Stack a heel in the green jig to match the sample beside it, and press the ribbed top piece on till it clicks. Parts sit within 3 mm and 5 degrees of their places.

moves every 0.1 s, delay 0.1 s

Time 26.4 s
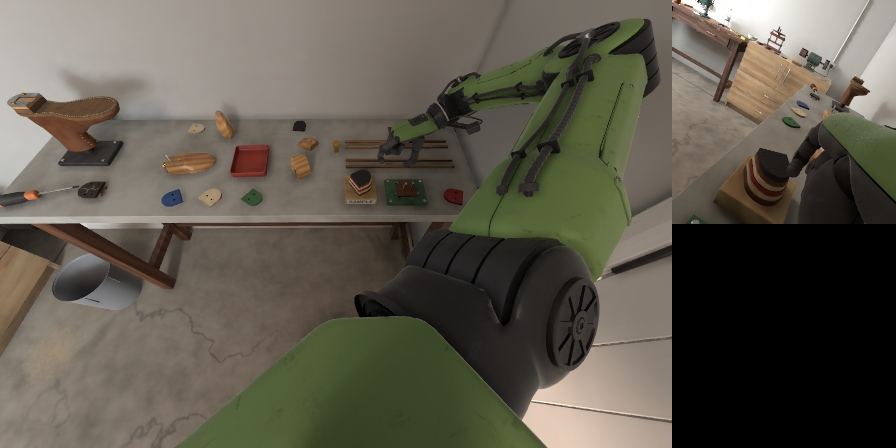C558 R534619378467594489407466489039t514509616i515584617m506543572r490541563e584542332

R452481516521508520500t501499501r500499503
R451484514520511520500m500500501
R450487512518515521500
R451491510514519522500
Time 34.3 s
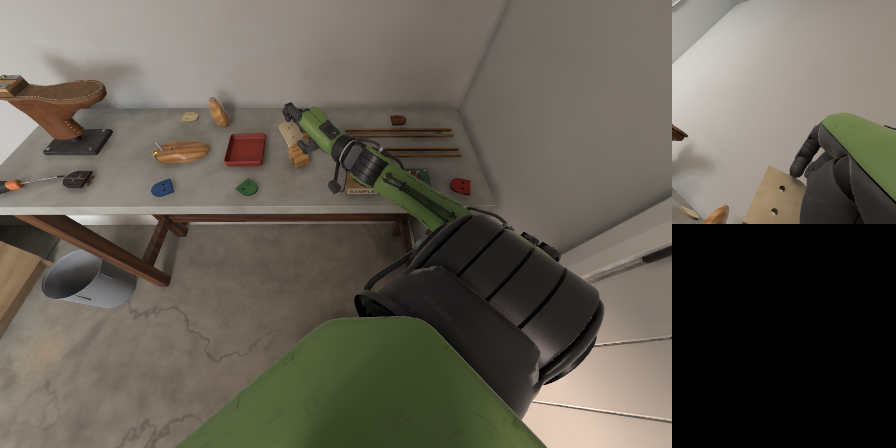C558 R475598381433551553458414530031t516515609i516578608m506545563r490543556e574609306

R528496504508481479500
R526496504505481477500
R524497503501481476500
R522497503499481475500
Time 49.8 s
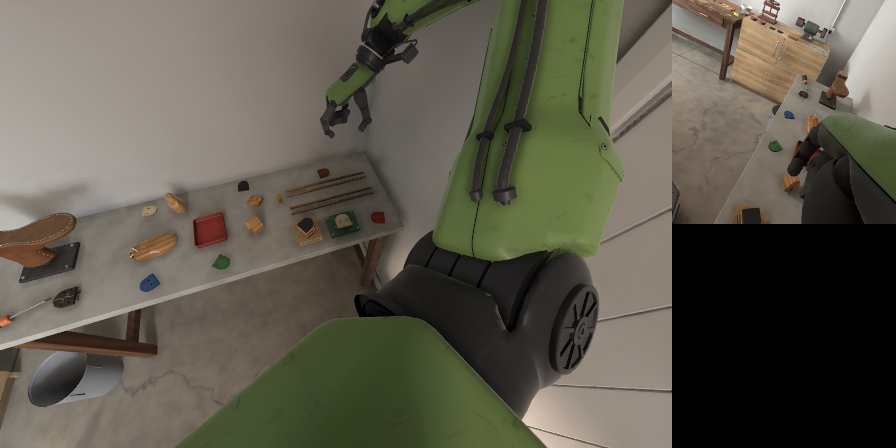C558 R506596376506598481405500470039t515510615i515584616m506543574r490540566e552512340

R500488499e500488500
R500494499
hold
hold
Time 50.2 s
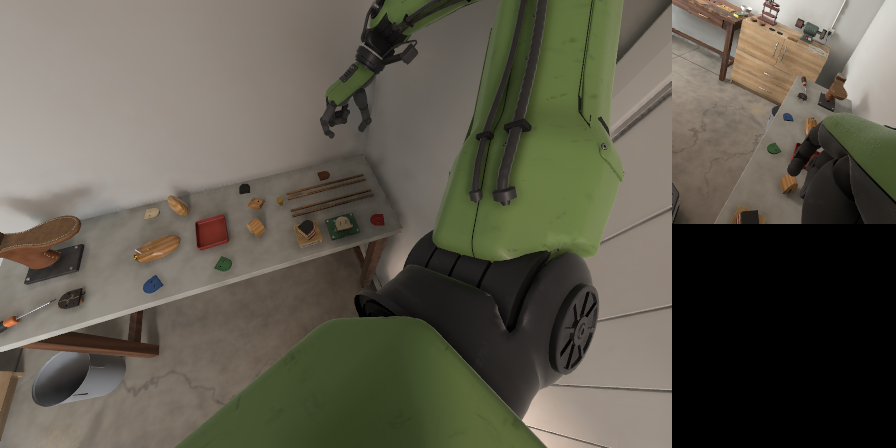C558 R506596376506598481405500470039t515510615i515584616m506543574r490540566e552513341

hold
hold
B500500501
B502500509
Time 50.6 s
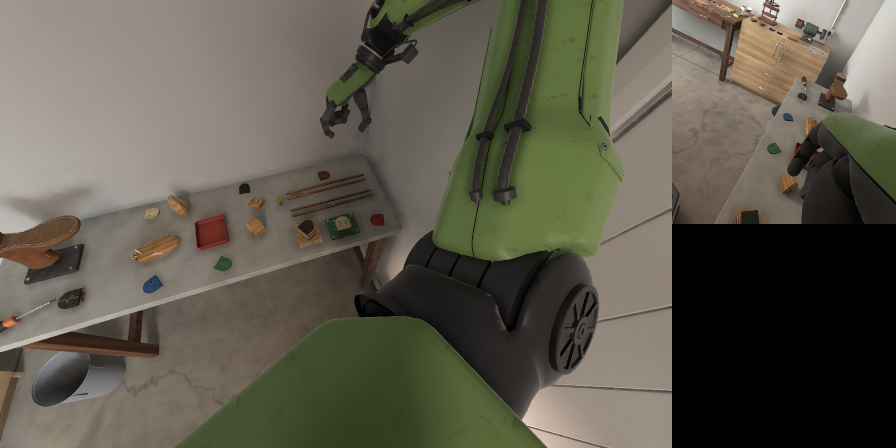C558 R506596376506598481405500470039t515510615i515584616m506543574r490540566e552513340

B505500524
B509500542
B513501556
R495500501 B515501563
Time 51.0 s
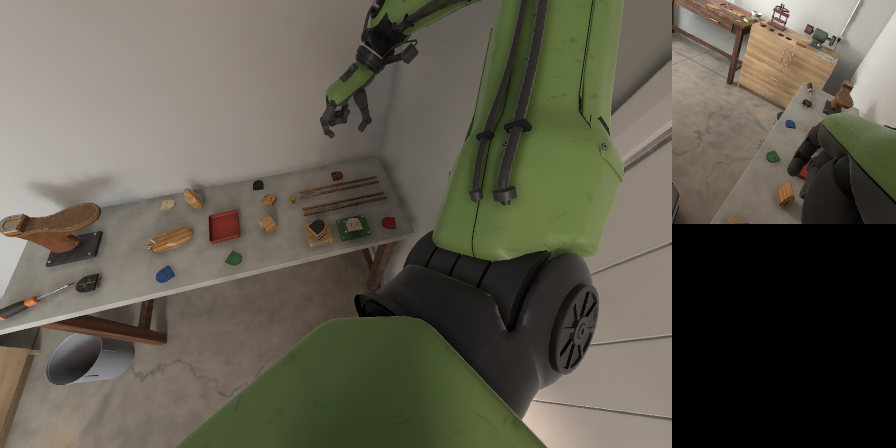C558 R506596376506598481405500470039t515510615i515584616m506543574r490540566e551513341

B514501563
B513501557
B511501547
B507500532
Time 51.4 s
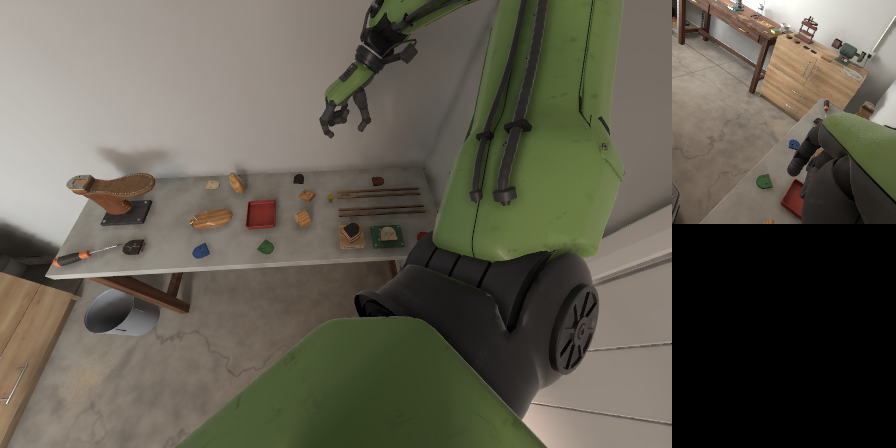C558 R506596375506598481405500470039t515510615i515584616m506543574r490540566e555512339

R502500500 B503500514
R503500500
hold
hold
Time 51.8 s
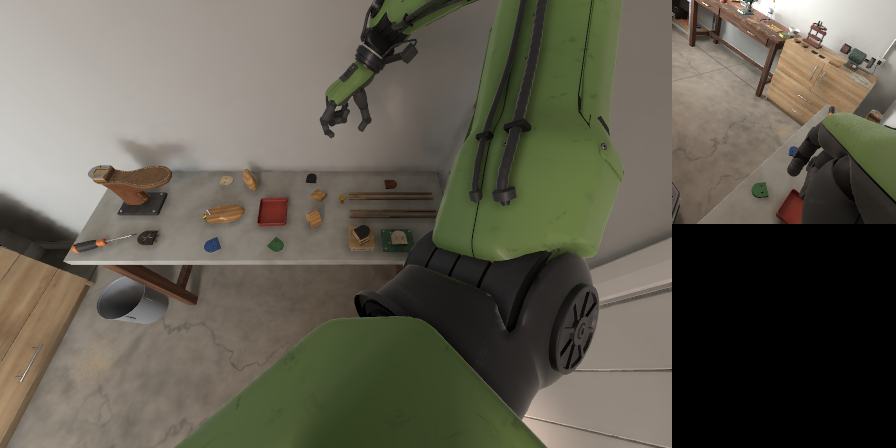C558 R506596376506598481405500470039t515510615i515584616m506543574r490540566e552512340

hold
hold
hold
hold
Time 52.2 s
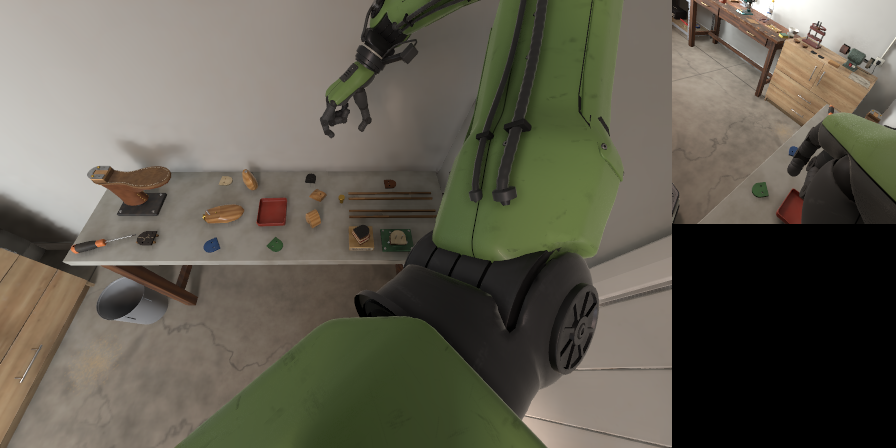C558 R506596376506598481405500470039t515510615i515584616m506543574r490540566e553513340

hold
R505508503501505503500
R509517507502511506500
R516527511503518509500
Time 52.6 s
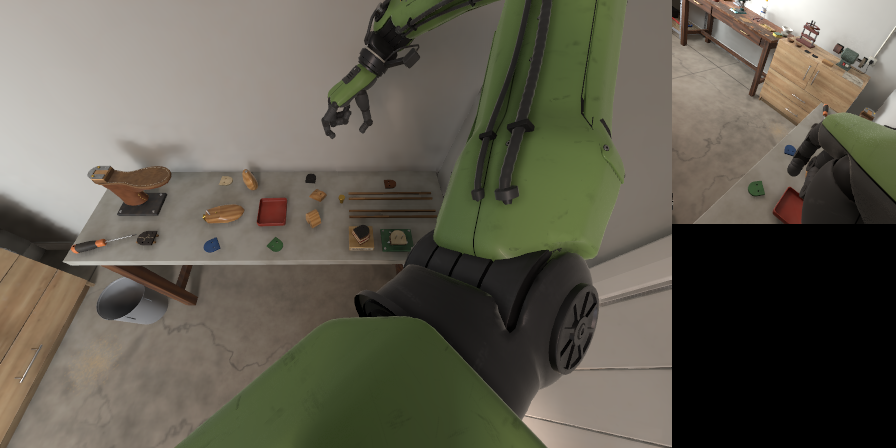C558 R508598377502598481403498475039t515510615i515584616m506543574r490540566e554514341

R521534515504523511500
R523539515504527511500
R523540515504529511500
R521540514504529509500
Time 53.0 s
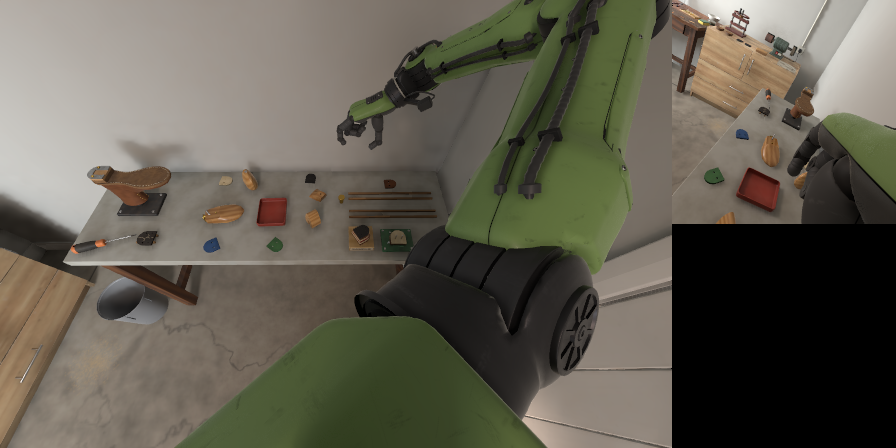C558 R515613383481598489402482510039t515510615i515584616m506543574r490540566e572527337

R521539513503529508500
R522539511502530507500
R523539511502530505500
R524539509502530504500
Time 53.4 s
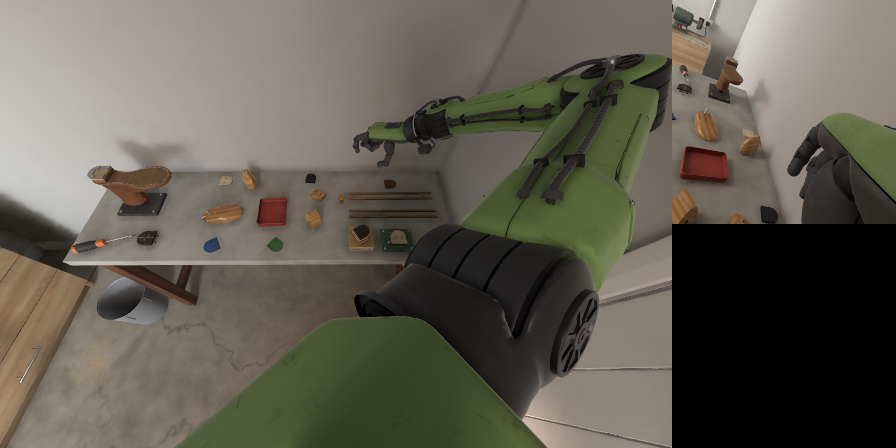C558 R525630389468595504419471550039t515510615i515584616m506543574r490540566e589547328

R525539507501530503500
R526538505499530501500
R527538503498531499500
R530538501498531498500
